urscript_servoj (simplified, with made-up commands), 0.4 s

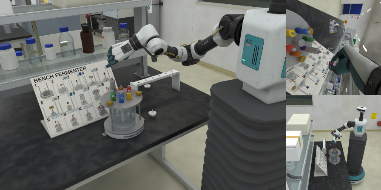R joints 4 54 129 20 -71 -21, 480 -427 322, 44 -66 -61, 83 56 0, 2, tips 16 35 124, 16 59 126, 7 45 63, -10 43 56, -22 42 51. Torso joints 448. Base. Camera 674 632 710, -27 -84 -46, -95 32 -4
servoj([0.0773, 0.9417, 2.2559, 0.3558, -1.2346, -0.3652])
rq_move(249)
set_thumb([0.016, 0.035, 0.124])
set_index([0.016, 0.059, 0.126])
set_middle([0.007, 0.045, 0.063])
set_ring([-0.010, 0.043, 0.056])
set_little([-0.022, 0.042, 0.051])
set_torso([0.448])
set_base([0.000, 0.000, 0.0000])

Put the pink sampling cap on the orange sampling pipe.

servoj([-0.1695, 0.9189, 2.3223, 0.1641, -1.1262, -0.2639])
rq_move(255)
set_thumb([0.018, 0.050, 0.119])
set_index([0.018, 0.044, 0.121])
set_ring([-0.011, 0.044, 0.055])
set_little([-0.021, 0.041, 0.051])
set_base([0.000, 0.000, -0.0002])
